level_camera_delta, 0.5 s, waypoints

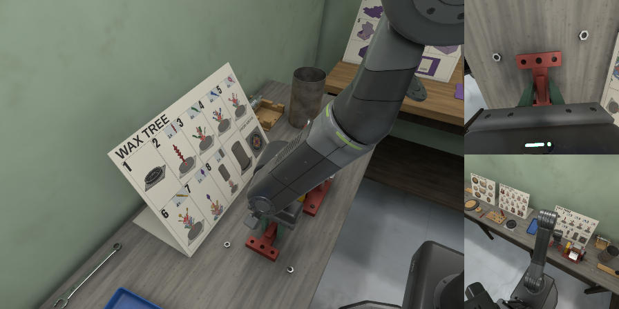R 68 612 370, 0 100 0, -84 0 54, 29. Camera 626, -3 69 72, 100 5 0

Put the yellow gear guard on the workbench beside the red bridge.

R500480501500500500551
